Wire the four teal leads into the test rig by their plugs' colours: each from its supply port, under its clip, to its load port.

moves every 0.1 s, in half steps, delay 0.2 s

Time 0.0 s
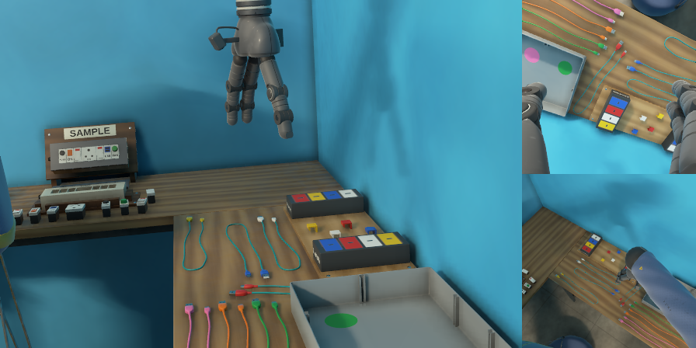C514 R498549559499600500456499590152t500408677i515590678m485590678e443424470

R496498502
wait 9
B500502494
B501505479
B503510462
R496494500 B504513449
B504514446
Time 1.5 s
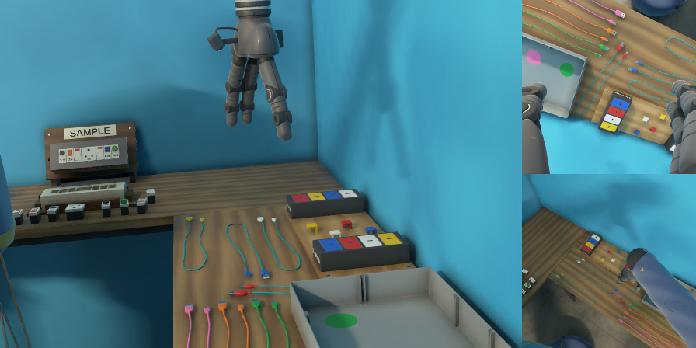C514 R497549555499600500459499591152t500408677i515590678m485590678e439424468

B503512451
B502509464
B501504483
hold
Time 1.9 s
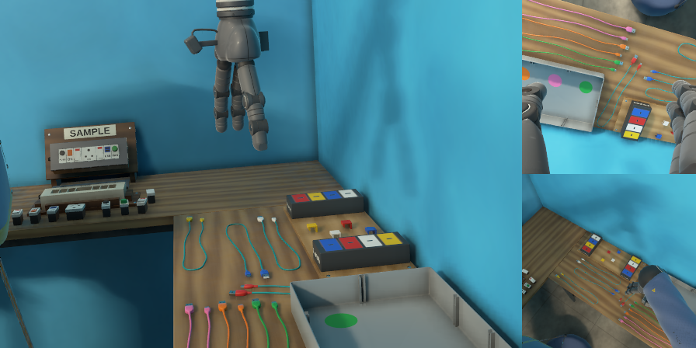C514 R490548536500600501472499596152t500408677i515590678m485590678e420424458

hold
hold
hold
R495494503t500504500i500496500m500496500
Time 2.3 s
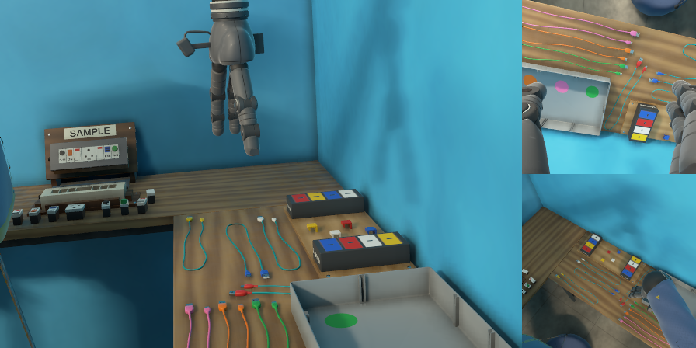C514 R489549532499600501475499597152t500408677i515590678m485590678e416424456

R496494502t500512500i500488500m500488500
hold
Rt500510499i500490499m500490499
Rt500508499i500490499m500490499
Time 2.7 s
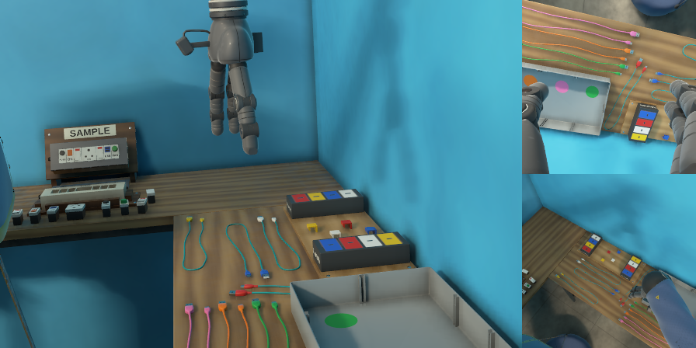C514 R489548532499600501475499597152t500411677i515588679m485588679e416424456

Rt500507500i500489500m500489500
Rt500506500i500488500m500488500
Rt500506500i500487500m500487500
R496496502t500507500i500488500m500488500
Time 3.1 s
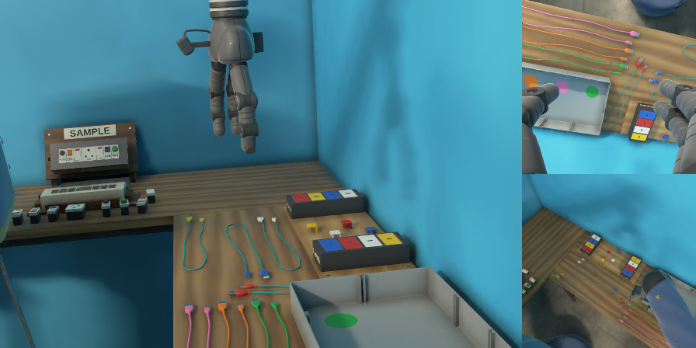C514 R489548532499600501475499597123t500426676i515571678m485571678e416424456

R495494503t500508500i500488500m500488500
Rt500508500i500488500m500488500
Rt500509500i500488496m500488496
Rt500509500i500488491m500488491
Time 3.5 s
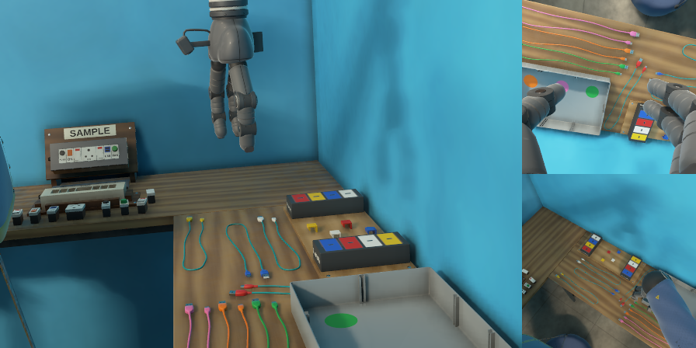C514 R488548532499600501475499597100t500434677i515556678m485556678e416424456

Rt500510500i500487484m500487484
Rt500510500i500488486m500488486
R496496502t500511494i500489491m500489491
R496490502t500512489i500490497m500490497e503498496
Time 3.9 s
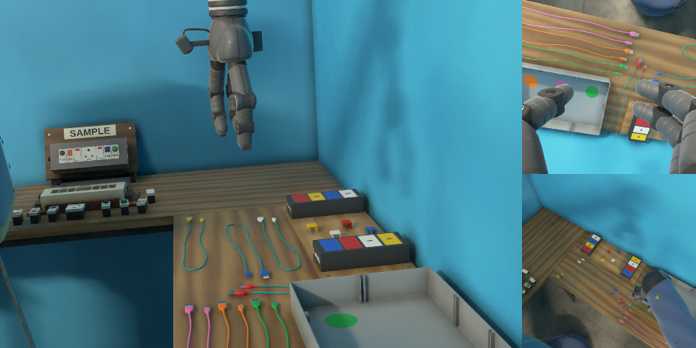C514 R488548532499600501475499597076t500443677i515542672m485542672e416424456

R496480502t500512485i500489499m500489499e503488496
R497468504t500513487i500489500m500489500e503476496
R497460504t500510492i500495500m500495500e503468496
R498452501t500507497i500495500m500495500e501462497
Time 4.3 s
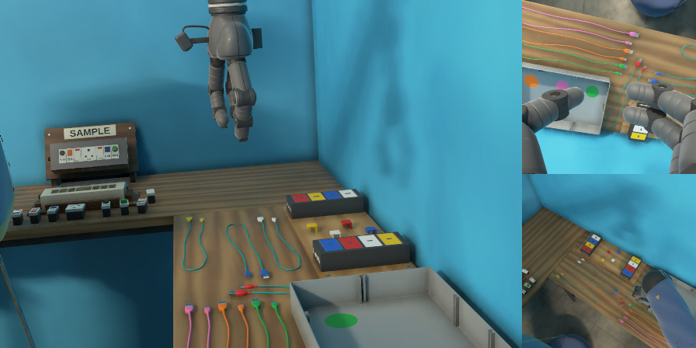C514 R488546532499600501475499597044t500460667i515526660m485526660e415422456

R498444501t500505500e496458497
R496448502t500505500e498460496
R496454502t500508500e503462496
R498458501e504464495
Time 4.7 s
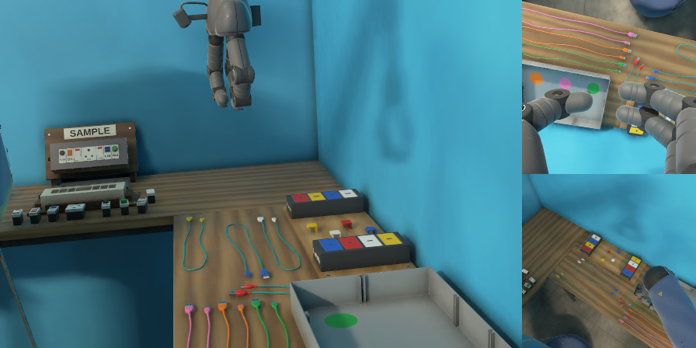C514 R488537532499600501475499597026t500470659i515519660m485519660e415414457

R499456503t500506500e503462496
R497454504t500501499i500499499m500499499e501462497
R496456502t500502498i500497499m500497499e503464496
R496458502t500504497i500495498m500495498e504464494
